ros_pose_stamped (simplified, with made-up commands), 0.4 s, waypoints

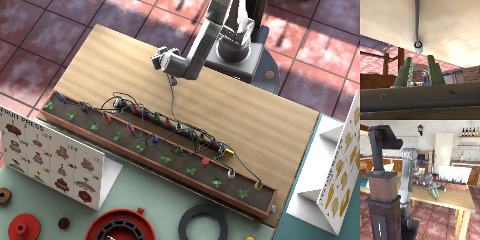R 314 -250 47, -50 -49 -72, 69 -72 0, 24. Base. Camera 1107 189 1519, -34 -16 -92, -36 93 -3
pose: {position: {x: 0.3144, y: -0.2502, z: 0.0471}, orientation: {x: 0.859, y: 0.347, z: -0.349, w: 0.142}}
gripper: {position: 0.0242}
base: {forward: 0.0000, left: 0.0000, turn_left: 0.000}

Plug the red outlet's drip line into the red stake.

pose: {position: {x: 0.3056, y: -0.2576, z: 0.0177}, orientation: {x: 0.855, y: 0.348, z: -0.357, w: 0.143}}
